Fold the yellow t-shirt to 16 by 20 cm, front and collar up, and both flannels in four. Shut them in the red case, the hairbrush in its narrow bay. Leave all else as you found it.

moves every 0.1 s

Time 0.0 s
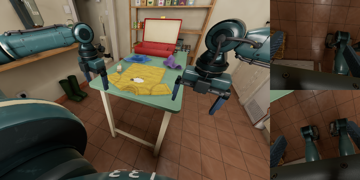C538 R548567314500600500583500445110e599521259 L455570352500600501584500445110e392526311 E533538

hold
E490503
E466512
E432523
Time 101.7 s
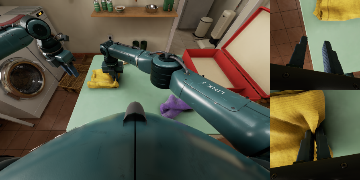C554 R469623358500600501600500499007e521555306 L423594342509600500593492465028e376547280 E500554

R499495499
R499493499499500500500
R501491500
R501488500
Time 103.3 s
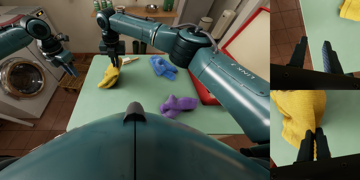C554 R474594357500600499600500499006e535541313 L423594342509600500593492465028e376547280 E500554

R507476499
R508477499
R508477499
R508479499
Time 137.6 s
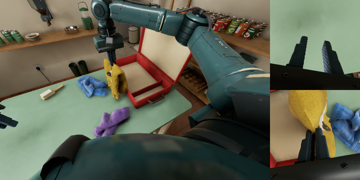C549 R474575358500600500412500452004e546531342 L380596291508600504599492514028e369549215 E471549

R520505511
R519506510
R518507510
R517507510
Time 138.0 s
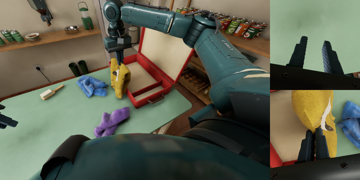C549 R481578362500600500412500452004e553533342 L380596291508600504599492514028e369549215 E471549

R517507509501500500500
R516507509
R515508508e513500498
R514508508
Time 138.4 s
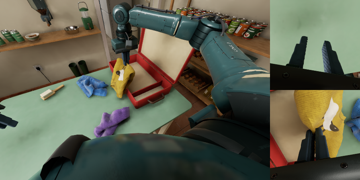C549 R489581367500600500412500452004e559534341 L380596291508600504599492514028e369549215 E471549

R513508507
R512508506
R511508506
R509508506
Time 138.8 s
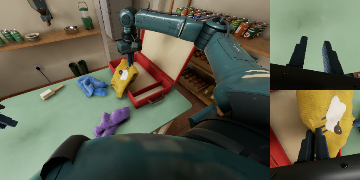C549 R494584369500600500412500452004e563536340 L380595291508600504599492514028e369549215 E471549

R509508505
R508507504
R507506504
R506506504
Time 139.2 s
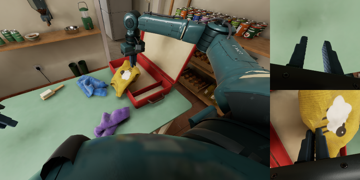C549 R497587371500600500412500452004e565537340 L380595291508600504599492514028e369549215 E471549

R506506503
R506506503
R505505503
R502503502
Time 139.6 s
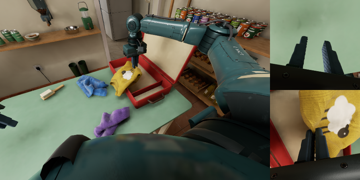C549 R500590373500600500412500452004e567538339 L380595291508600504599492514028e369549215 E471549

hold
R500500500
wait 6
R502502501
R503503502500500499500
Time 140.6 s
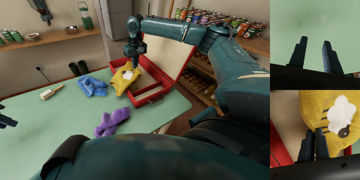C549 R500590373500600500412500452004e567538339 L380595291508600504599492514028e369549215 E471549

R504505502
R505505502
R506505503
R506506504501499499500
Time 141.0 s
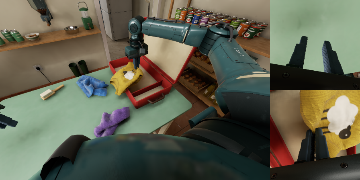C549 R502592374501600500412501452004e568539339 L380595291508600504599492514028e369549215 E471549

R506507504
R506507504501500499500
R507508504501500499500
R508509505
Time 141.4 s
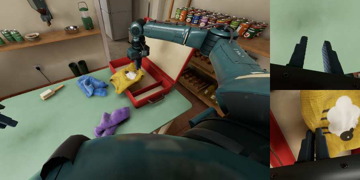C549 R505596376502600501412502452004e569540339 L380595291508600504599492514028e369549215 E471549

R509510505500500499500
R509511505501500498500
R510512506
R510512506501500498500
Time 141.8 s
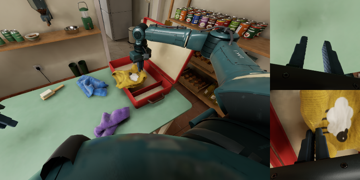C549 R508600377504600502413504452004e571542338 L380595291508600504599492514028e369549215 E471549

R510513506501500498500
R510513506501500498500
R510513506501499497500
R510513506502499497500e502500499
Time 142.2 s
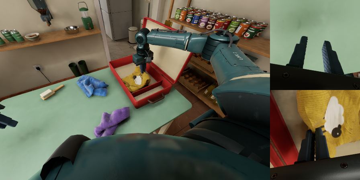C549 R513606380507600503413508452004e571544338 L380595291508600504599492514028e369549215 E471549

R510513506502500497500
R510512506502500497500
R510513506502500497500
R510512506502500497500
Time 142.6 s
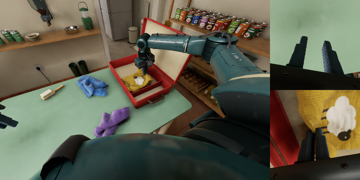C549 R516611383511599506413512452004e572545338 L380596291508600504599492514028e369549215 E471549

R510510505502500497500
R510508505502500496500
R509507505502500496500
R508506505502500497500
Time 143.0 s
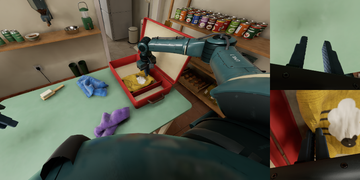C549 R521615385516598509414518453004e572546338 L380596291508600504599492514028e369549215 E471549

R508505504502499497500
R508504504501500497500
R507503504501500497500
R506503504502500497500
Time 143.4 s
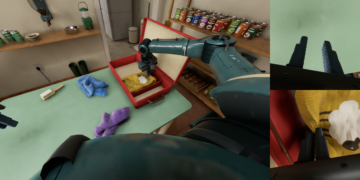C549 R524617387520597511415522453004e572547337 L380596291508600504599492514028e369549215 E471549

R506502503502500497500
R506501503501500498500
hold
hold
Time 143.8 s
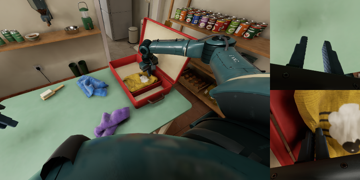C549 R526618388522597512415526453004e572547337 L380596291508600504599492514028e369549215 E471549

hold
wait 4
R500503500
R499505499
R499506499
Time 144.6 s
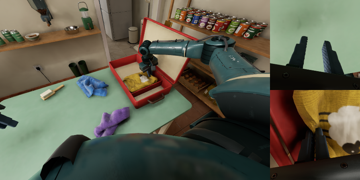C549 R526619388522597512415526453004e572547337 L380596291508600504599492514028e369549215 E471549

R498505499
hold
R500501500500500499500
hold
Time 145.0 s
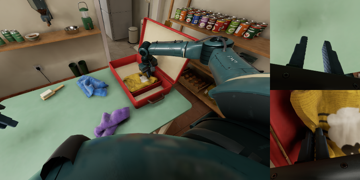C549 R526620388523597512415526454004e571548338 L380596291508600504599492514028e369549215 E471549

hold
hold
R500500500500500500509
hold
R500500500500500500510
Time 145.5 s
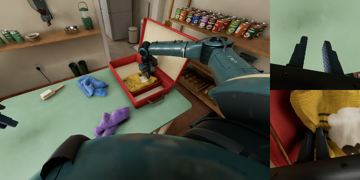C549 R526620388523596512415526454010e571548338 L380596291508600504599492514028e369549215 E471549

R500500500500500500505
R500499500
R500499500500500501505
R500499500500500501510
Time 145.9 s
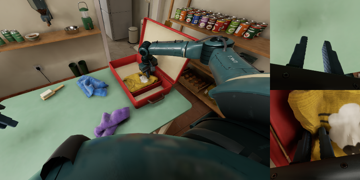C549 R526620388522597512415526454019e571548338 L380596291508600504599492514028e369549215 E471549

hold
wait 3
R499495500
R498490499
R498488499
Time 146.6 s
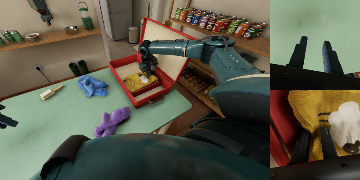C549 R525618388522597512415526454020e572547337 L380596291508600504599492514028e369549215 E471549

R498488499
R498487499
R498486499
R498486499500499501500
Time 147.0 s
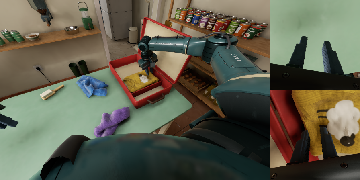C549 R525612387522597512415526454020e572545337 L380596291508600504599492514028e369549215 E471549

R497485499500500501503
R497485499
R496484498499502501507e499491501
R495484498500506502500
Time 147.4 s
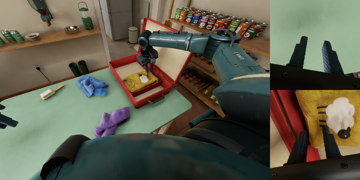C549 R523606387521597512414524454027e573542337 L380596291508600504599492514028e369549215 E471549

R495483498500511503505
R494483498500514504500
R493483498501515504506
R492482497501516504500
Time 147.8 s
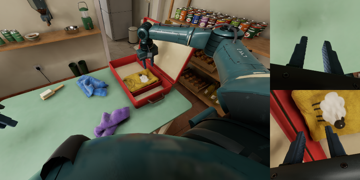C549 R521598386518598509406520471038e572540338 L380595291508600504599492514028e369549215 E471549

R491482497501517505506
R492483498500517505500
R492484498500517505506
R493486498501518505500
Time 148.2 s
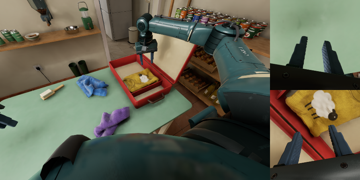C549 R517591385513599506401513495050e571538338 L380595291508600504599492514028e369549215 E471549

R495487499501519505504
R497489499500519504500
R498489499500518503505e498494501
R498490498500518502500e498493501
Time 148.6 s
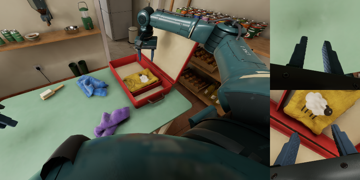C549 R516586384509600504403507523059e572537338 L380595291508600504599492514028e369549215 E471549

R498490498500518502504
R498492498500518502500
R498493499500518502503
R498493499500517502500
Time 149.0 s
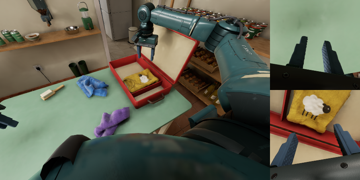C549 R515583383507600502412505548066e571536338 L380596291508600504599492514028e369549215 E471549

R499493499499516502504
R500494499499515502500
R500495499500514501500
R499496499500512501500
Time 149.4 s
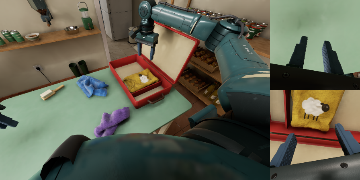C549 R515580383504600501425503566070e571535338 L380596291508600504599492514028e369549215 E471549

R499496499500511502505
R500497499500511502500
R500498499500510501500
R500499499500509501500
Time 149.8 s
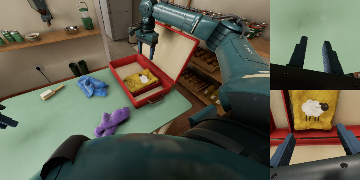C549 R514579383502600500437501578075e572535338 L380596291508600504599492514028e369549215 E471549

R500499499500509501503
R500500499500508501500
R500500499500507501500e502496499
R500500500500506501500
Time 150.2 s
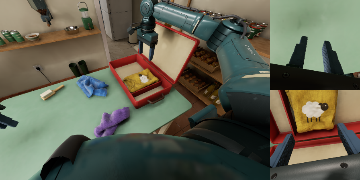C549 R514578382501600500447500585078e573535337 L380596291508600504599492514028e369549215 E471549

R501499500500506500500
R500500499500504500500
hold
R500500500
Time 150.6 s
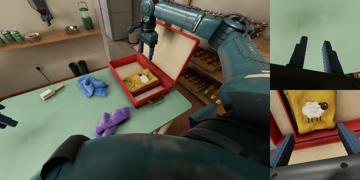C549 R514578382500600500452500588078e573534337 L380595291508600504599492514028e369549215 E471549

hold
R500500499
R498500493
R496501486
R495502481
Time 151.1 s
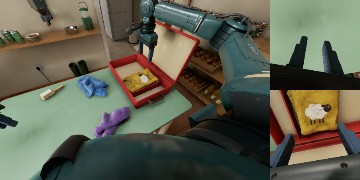C549 R514578379500600500451500587078e574534337 L380596291508600504599492514028e369549215 E471549

R494502478499500500497
R492503475
R490504471500500500494
R489506466
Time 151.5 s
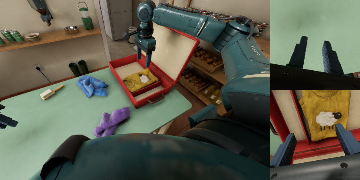C549 R510580367501600500451500587072e577535336 L380596291508600504599492514028e369549215 E471549

R488507462500500501500
R486508460
R484510458499500500496
R483512458499500500500e492501503
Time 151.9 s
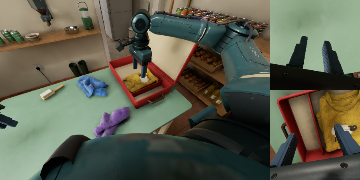C549 R504584350500600500452500587068e577537336 L380596291508600504599492514028e369549215 E471549

R483514459e490502504
R484515461e490502504
R484517464e486505505 Le500501500
R485516468
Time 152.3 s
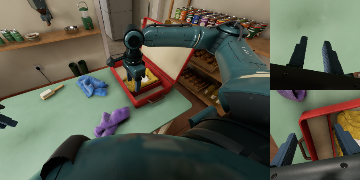C549 R497590334500600500452500588068e573538337 L380595291508600504599492514028e369549215 E471549

R486514472499500500497
R489514476
R491513480500500500497
R492510484
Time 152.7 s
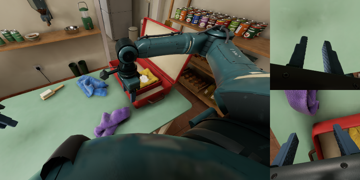C549 R493596324500600500452500588064e566541339 L380595291508600504599492514028e369549215 E471549

R493508487
R496505492
R498502497
hold
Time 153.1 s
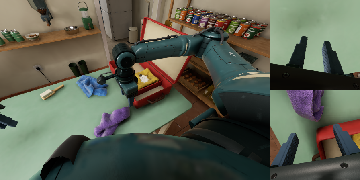C549 R491598321500600500452500588064e564542340 L380595291508600504599492514028e369549215 E471549

hold
R497500500497500499497
R494501500495500498494
R492502501493500497500
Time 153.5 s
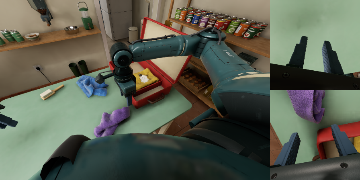C549 R489598321502600495452505587058e562542340 L380595291508600504599492514028e369549215 E471549

R491502500493500496496
R490503499491500495500
R490504498490500494494
R490505497488500494500
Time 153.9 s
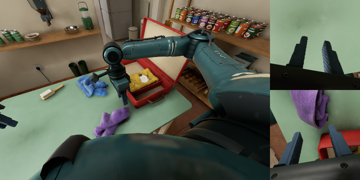C549 R485599321510598482453521586048e555544341 L380595291508600504599492514028e369549215 E471549

R490506496487500493494
R492507496486500492500e478507500
R494509495485500492496e480509499
R497510496488500493500e485509499
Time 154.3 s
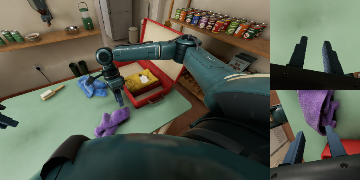C549 R482603319521590461456544579038e546548342 L380596291508600504599492514028e369549215 E471549

R500511496491500495500
R502511496495500497500
R503513495
R503514494
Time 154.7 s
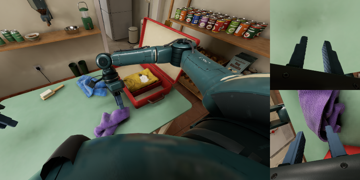C549 R483608317524586456458550576038e544552341 L380595291508600504599492514028e369549215 E471549

R504513494
R504512493
R504511493
R503510494
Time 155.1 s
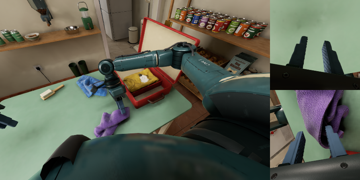C549 R484612314524587456458550576038e545554341 L380595291508600504599492514028e369549215 E471549

R503508495
R502505497
hold
hold
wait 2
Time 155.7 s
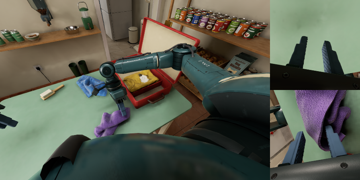C549 R485614313524586456458550576038e546555340 L380595291508600504599492514028e369549215 E471549

R500499500500500500493
hold
hold
R500500500500500500494
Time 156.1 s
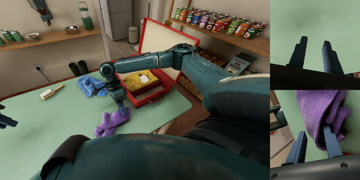C549 R485614313524586456458550576027e546555340 L380595291508600504599492514028e369549215 E471549

hold
R500500500500500500494
hold
R500500500500500500493
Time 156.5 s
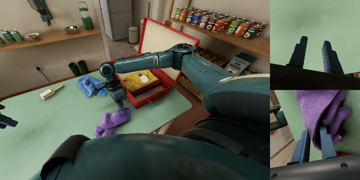C549 R485614313524586456458550576015e546555340 L380595291508600504599492514028e369549215 E471549

hold
R500500500500500500494
R500500500500500500494
R500500500500500500504
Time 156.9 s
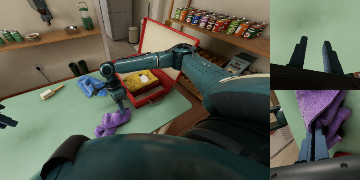C549 R485614313524586456458550576003e546555340 L380595291508600504599492514028e369549215 E471549

hold
R500500500500500500495
hold
hold
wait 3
